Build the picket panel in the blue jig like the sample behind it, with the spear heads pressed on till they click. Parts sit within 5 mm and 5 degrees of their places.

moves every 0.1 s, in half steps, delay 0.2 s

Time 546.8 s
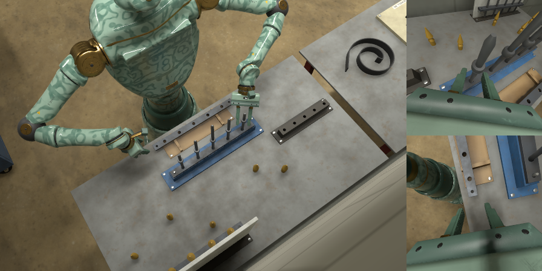C568 R420832366528594518555500417047e333773364 L523826390492564424401501511034e558776496

L487512541512522493500
L482516535514526493500
L482518535515530491500
L482518537517530491500
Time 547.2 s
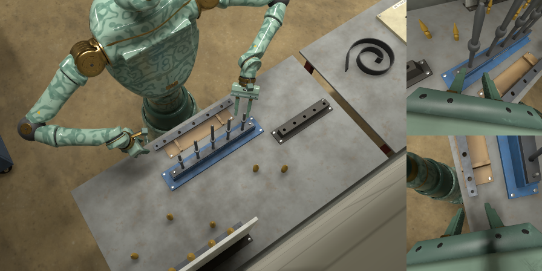C568 R420832366528594518555500417047e333773364 L520829401483572432404504529037e559770501

L482518537517530491500
L482518537515530491504
L482518537517530491500
L484518537517530489506
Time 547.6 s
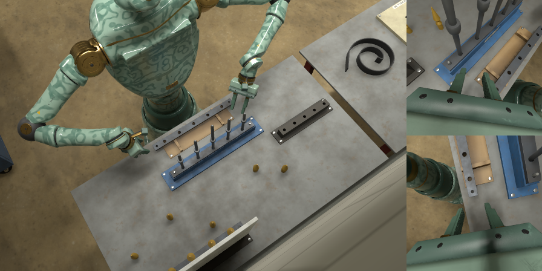C568 R420832366528594518555500417047e333773364 L517832408475580445412506547037e560767500

L484518537515530489500
R506506504 L484518539515530491504
R519516513 L484518539517530491500
R527524518 L486516537517530491500
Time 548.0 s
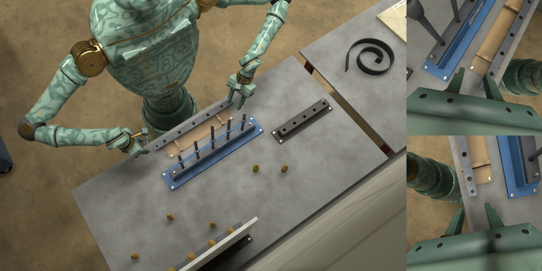C568 R420832367528594518555500417047e334774364 L513836416471587461425505566047e560766498

R531528520500502498500 L486516535515528491500
R529526520 L488514533513524491500e503496482
R527522518 L492510525510518493500
R519516513 L495506514506510498500
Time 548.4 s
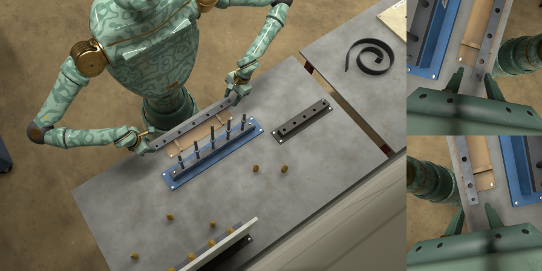C568 R427838371529594518555499416047e339782364 L510840424471593478441501581047e561766495

R508506505502500500500
R500500502
R500498500500500500500
hold
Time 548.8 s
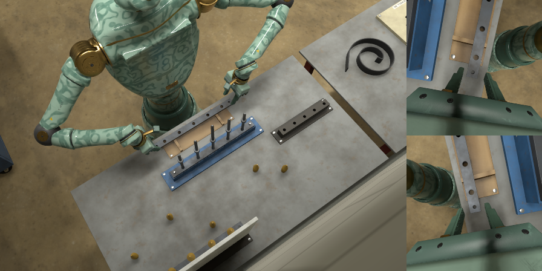C568 R429840372529594519555500416047e342785364 L510841425471594482445499583047e561766494

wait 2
R498516502498500500500e503516510 L500516502500500498500
R498534504498500502500e503524514 L502532502
R500538504498500502500 L502536500
R500536502 L500534500
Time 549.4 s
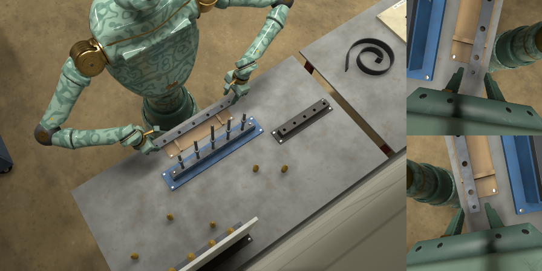C568 R429843372528594518555500416047e342788365 L510843425472594482445500583047e561768493

R500530502 L498528502
R498522500 L500520502500500498500
R498512502 L500512500
L500504500
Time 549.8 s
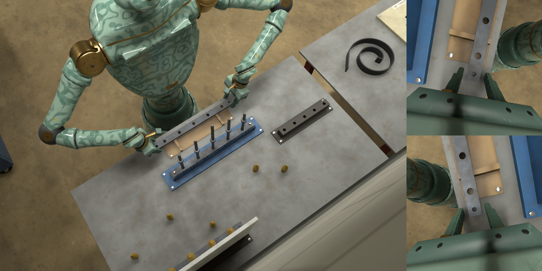C568 R429850373528594518555499416047e343791367 L510850425472594482445500583047e560771492

hold
hold
hold
R500498500500500500460 L500500500500500500460
R500498500500500500460 L500500500500500500460
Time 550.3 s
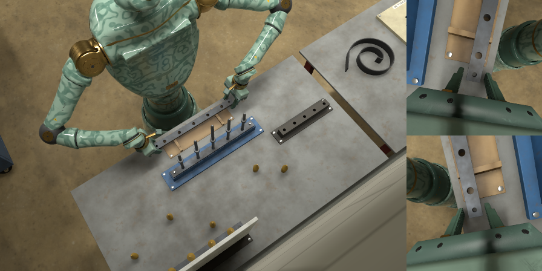C568 R429851373528594518555499416047e343791367 L510851425472594482445500583047e560771492

R500500500500500500468 L498498502500500500460
L498498502500500500490
R500496500 L500494500500500500490
R500476500 L500474500500502500490
